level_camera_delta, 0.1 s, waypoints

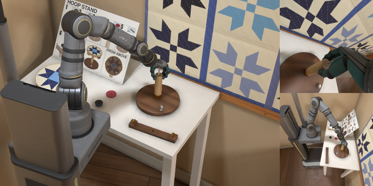R 99 1279 1553, -1 100 1, 94 1 35, 25, tips 13 20 104, 21 57 105, 6 57 106. Base. Camera 1425, 1 66 75, 100 -1 0

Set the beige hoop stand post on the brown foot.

R501499500499589498486t504520494i497488497m499489496 B501500500
